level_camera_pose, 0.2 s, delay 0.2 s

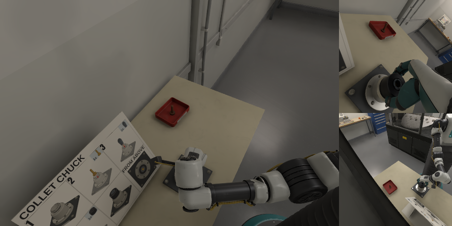R 50 719 343, 0 100 0, 28 0 96, 53, tips 16 12 125, 24 81 125, 6 81 125, -10 43 56, -22 42 51. Base. Camera 815, -2 76 65, 100 3 0
R512680336500600500528500596053t500500500i500500500m500500500r500500500l500500500 B500500500

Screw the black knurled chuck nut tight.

R513680335500600500476500597066t500492500i500507500m500507500r500498504l501498502
